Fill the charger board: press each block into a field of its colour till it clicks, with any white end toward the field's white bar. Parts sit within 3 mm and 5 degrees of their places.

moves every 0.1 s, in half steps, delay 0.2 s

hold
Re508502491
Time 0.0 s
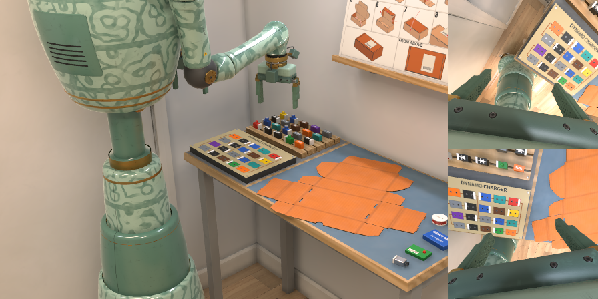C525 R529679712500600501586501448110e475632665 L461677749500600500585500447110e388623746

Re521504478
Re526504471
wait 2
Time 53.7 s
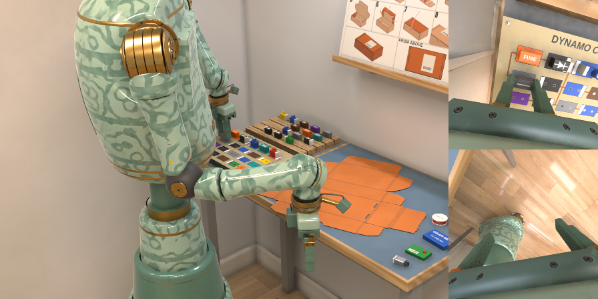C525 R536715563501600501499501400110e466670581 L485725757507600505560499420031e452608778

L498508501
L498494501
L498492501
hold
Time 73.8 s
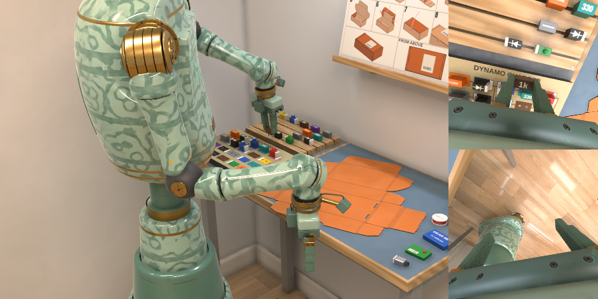C525 R536715563501600501499501400110e466670581 L523715740507600506560500420031e461632769

L448518439
L464524459
L480528478
L492522491
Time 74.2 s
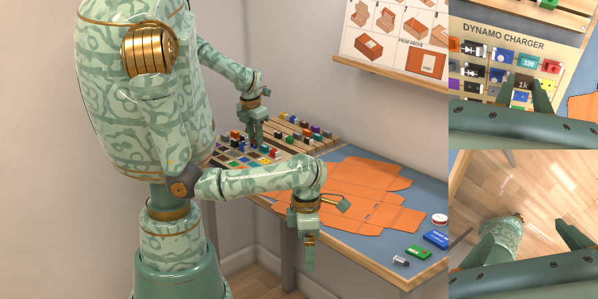C525 R536715563501600501499501400110e466670581 L510719725507600505560500420031e455637766

L497510497
hold
hold
L501502502
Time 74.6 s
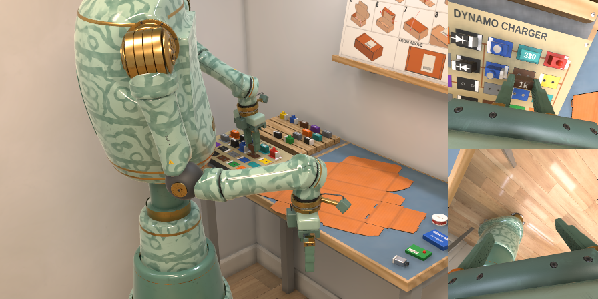C525 R536715563501600501499501400110e466670581 L509722724507600505560500420031e454639764

L503504500
L503510500
L501516502
L500520500
L498524501
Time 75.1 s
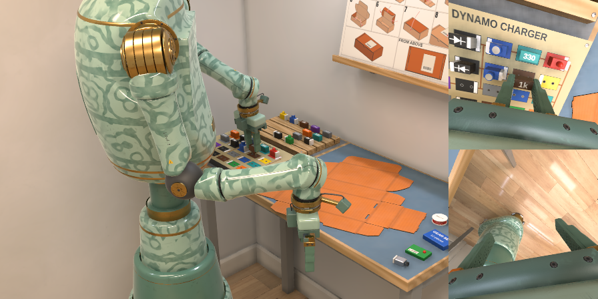C525 R536715563501600501499501400110e466670581 L510723724507600505560500420031e454640764

L498526501
L500524503
L500512503
R503500503 L500498503
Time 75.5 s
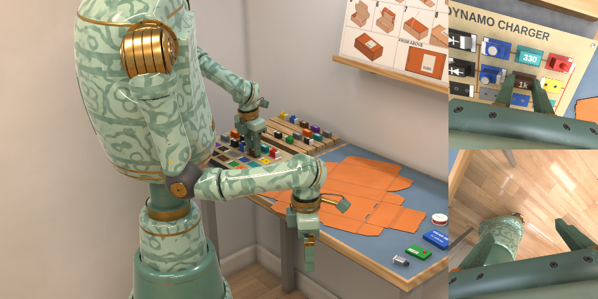C525 R535715563501600501499501400110e466670581 L510726724508600505559500420031e454642762

L498494501
hold
hold
hold
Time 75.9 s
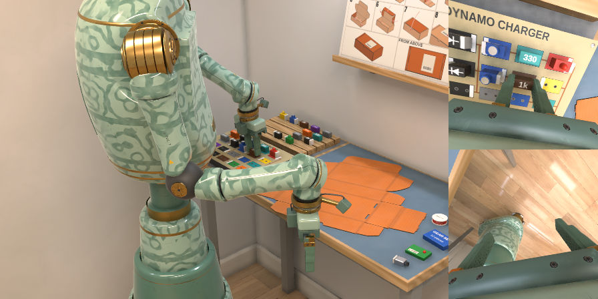C525 R536715563501600501499501400110e466670581 L510726724508600505559500420031e453642763

L500494503500500500510
hold
L500494500
hold
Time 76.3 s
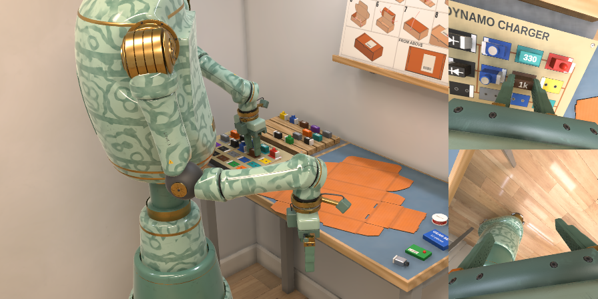C525 R536715563501600501499501400110e466670581 L510726724508600506559500420035e453641763

L500498500
L500486503
L503472510
L512466531
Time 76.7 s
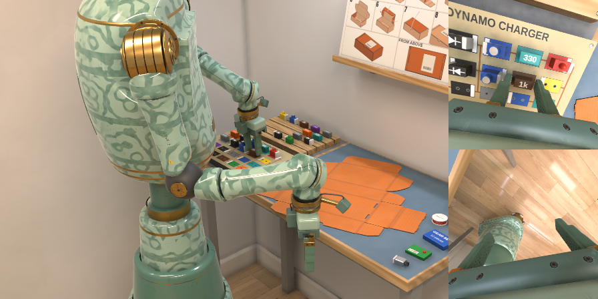C525 R536715563501600501499501400110e466670581 L510725724508600505559500420041e453641763

L523468556
L532480577
L538492591
L543498597
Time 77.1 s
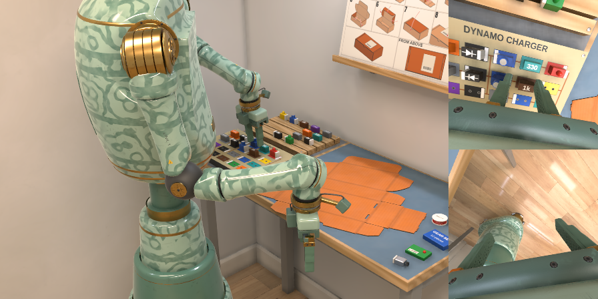C525 R536715563501600501499501400110e466670581 L512719731508600506560500420041e455634768

L543498597
L541496598
L540498597
L542498600
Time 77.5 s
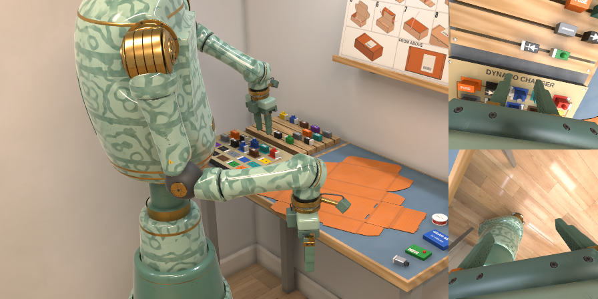C525 R536715563501600501499501400110e466670581 L521718751507600505559500420041e458627772

L541498598
L540496599
L540498599
L539502595502500499500
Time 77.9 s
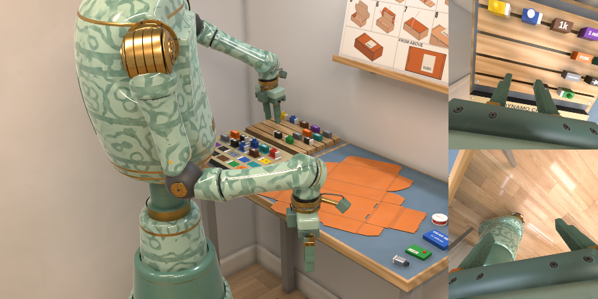C525 R536715563501600501499501400110e466670581 L530718772507600505559500420041e462627771

L535506587
L526508567
L516510541
L508506519
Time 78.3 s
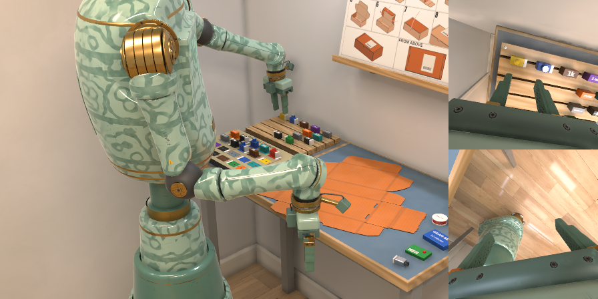C525 R536715563501600501499501400110e466670581 L538719792507600504559499419041e473633767

hold
hold
hold
L500510497
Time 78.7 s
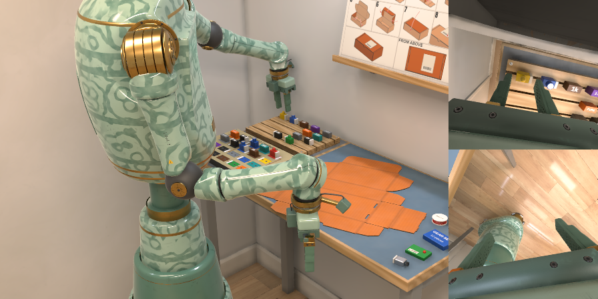C525 R536715563501600501499501400110e466670581 L540720798507600504559499419041e479634764

L501520494
L501526494
L500526500
L500522500
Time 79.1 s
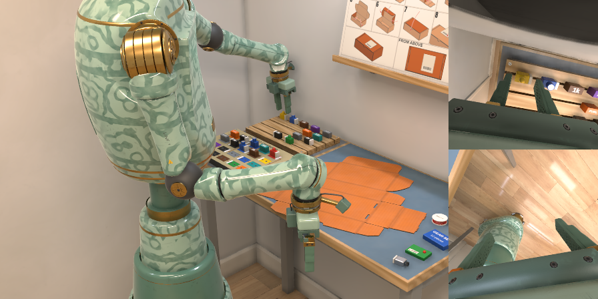C525 R536715563501600501499501400110e466670581 L540722797507600505559500419041e479635762

L498514501502500499460
L500508500
hold
hold
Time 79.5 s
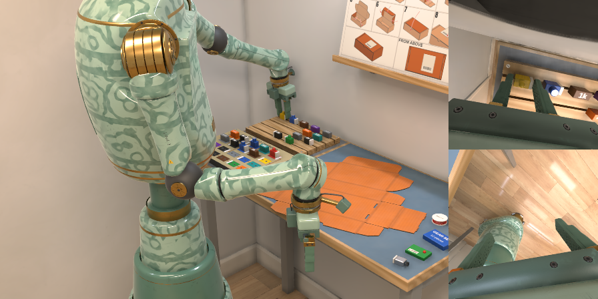C525 R536715563501600501499501400110e466670581 L540727797508600505559500419031e482637760

L500502500
L499492498
L499476498
L497456497500504500500
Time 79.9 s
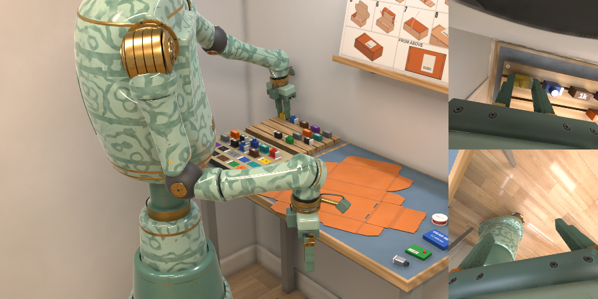C525 R536715563501600501499501400110e466670581 L540727797508600505559500419031e482638760

L496444488498512501500
L492456468498532501500
L487474443501556502500
L481490423501578502500
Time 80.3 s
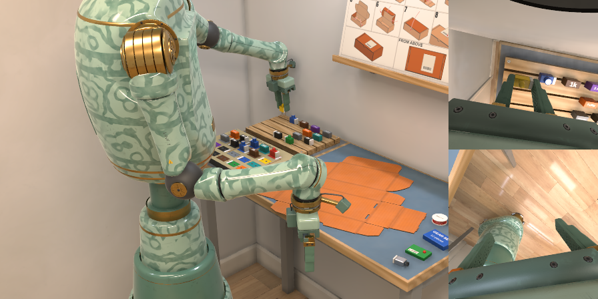C525 R536715563501600501499501400110e466670581 L540717795508600505554500416031e476634765

L476496411498594501500
L474500405498598501500
L473502401500600503500
L473502403500600503500
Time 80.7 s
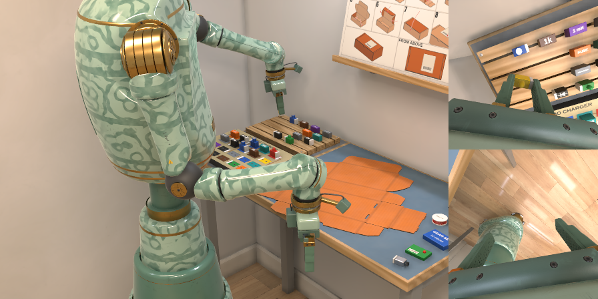C525 R536715563501600501499501400110e466670581 L536715779509600500497501400031e467629770

L473500406500600500500
L473500406500600500500
L473502406498600501500
L473502406500598503500
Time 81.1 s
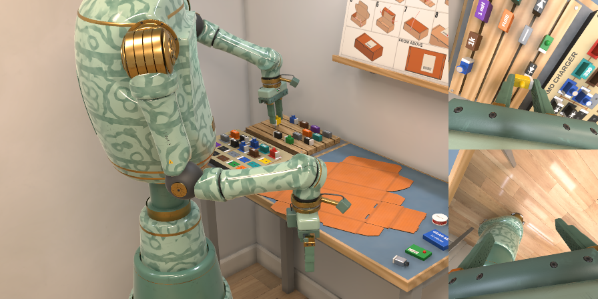C525 R536715563501600501499501400110e466670581 L530715759507600495431501428031e463627771

L472500409501598502500
L471500407500600500500
L471500407500598500500
L472502409500598500500
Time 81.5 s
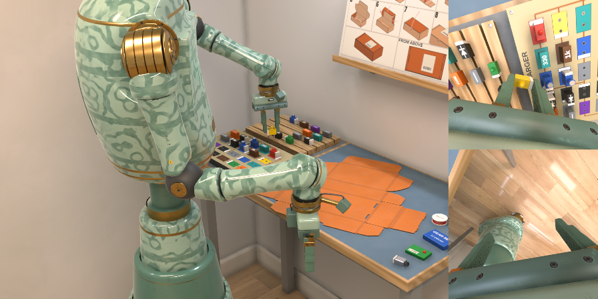C525 R536715563501600501499501400110e466670581 L525715739501600492400500494031e463629770

L475502412500596500500
L477512424500584503500e515542467
L481522438500568503500
L490526462500540500500
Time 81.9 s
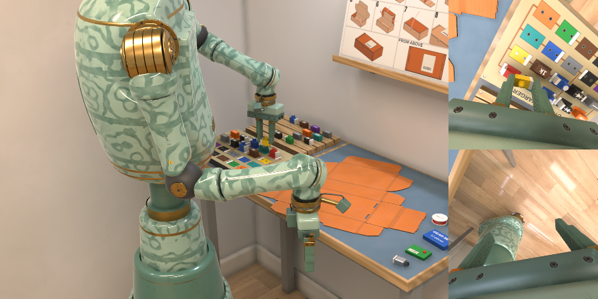C525 R536715563501600501499501400110e466670581 L519716720495600494421500562031e467635766

L495526484499518498500
L498516494499506498500
hold
hold
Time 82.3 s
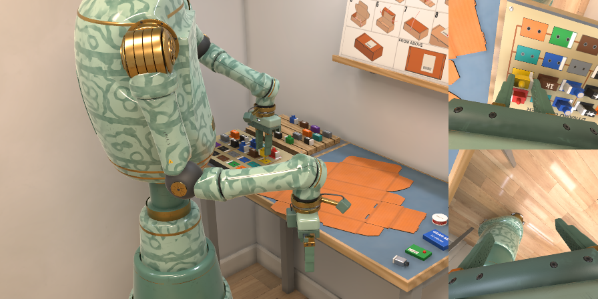C525 R536715563501600501499501400110e466670581 L517721713493600495440500580031e468642760

hold
L501500502
L504500502
L503506500
L502514499
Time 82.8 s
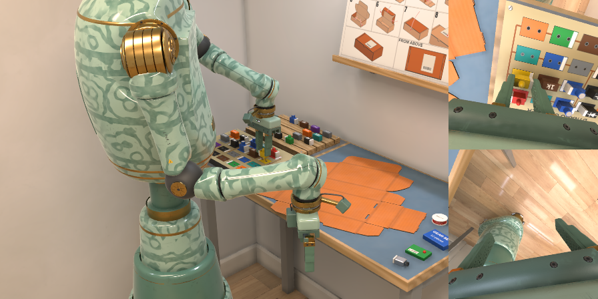C525 R536715563501600501499501400110e466670581 L517722713494600495441500580031e468643760

L500520500
L501524502
L501524502
L501524502
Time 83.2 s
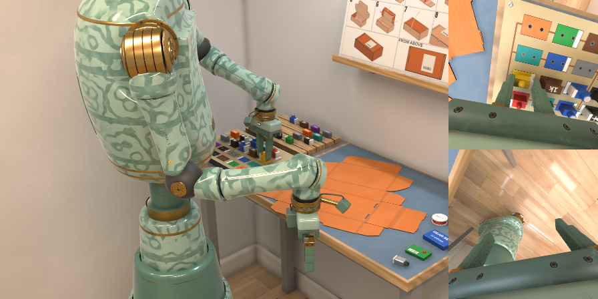C525 R535715563501600501499501400110e466670581 L518725712493600495441500580031e468644758

L501512502
L501498502
L500494500
L500494500502500499500
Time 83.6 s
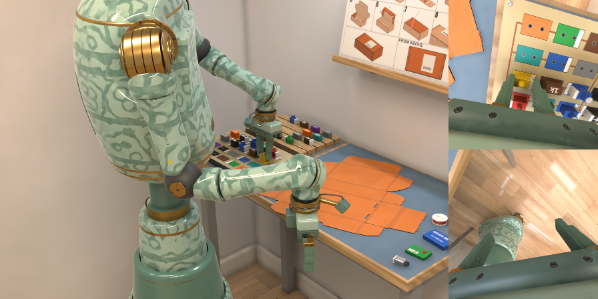C525 R535715563501600501499501400110e466670581 L518725712493600495441500581031e469644758

hold
hold
L501494502502500499510
hold
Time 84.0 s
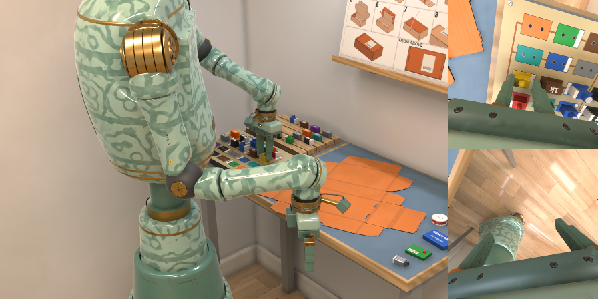C525 R536715563501600501499501400110e466670581 L518725712492600495441500581031e469644758

hold
hold
L498498501
L501486502500496500500
L504474505500488500500
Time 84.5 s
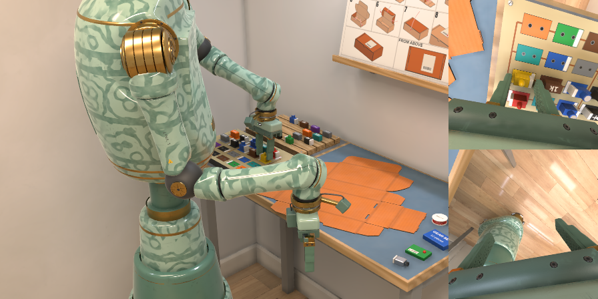C525 R536715563501600501499501400110e466670581 L518725713493600495441499581041e469644759

L517470517499466498500
L531472532499442498500
L545482546500418500500
L554492554498402501500e501498502
